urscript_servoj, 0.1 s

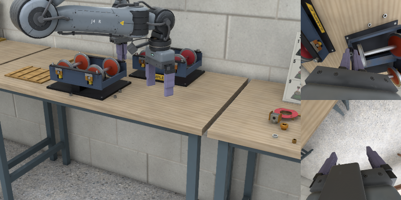R joints -50 1 -1 137 2 -87 -1, 160 -246 210, 0 0 -100, 0 -100 0, 94. L joints 68 58 -121 102 -43 -21 -138, 327 342 132, 0 0 -100, -100 -5 0, 12. Torso joints 696. Base. Camera -439 -1191 638, 47 79 -39, 86 -52 0
servoj([-0.8740, 0.0096, -0.0117, 2.3970, 0.0400, -1.5210, -0.0214]) # right
rq_move(0) # right
servoj([1.1894, 1.0116, -2.1066, 1.7885, -0.7490, -0.3582, -2.4102]) # left
rq_move(222) # left
set_torso([0.696])
set_base([0.000, 0.000, 0.0000])

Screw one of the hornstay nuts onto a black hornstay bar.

servoj([-0.8752, 0.0092, -0.0110, 2.3983, 0.0401, -1.5215, -0.0223]) # right
servoj([1.2073, 1.0059, -2.1328, 1.7916, -0.7383, -0.3536, -2.5852]) # left
rq_move(182) # left
